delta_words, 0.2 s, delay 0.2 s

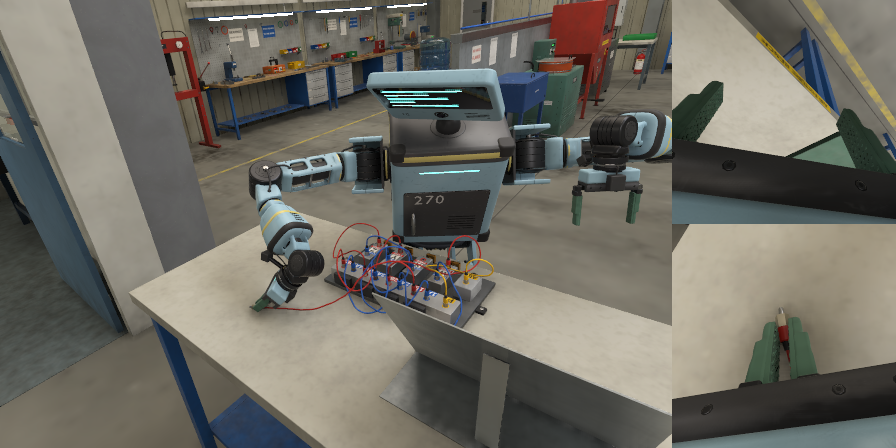R -278 670 870, -73 67 13, 17 0 99, 11. L 604 478 851, -2 98 -19, 99 0 -11, 110. Base. Camera 686, -4 45 89, 100 10 0

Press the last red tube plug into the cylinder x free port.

R right 2 up 3 away 2 tipaway 0 close 11 L right 0 B500500500
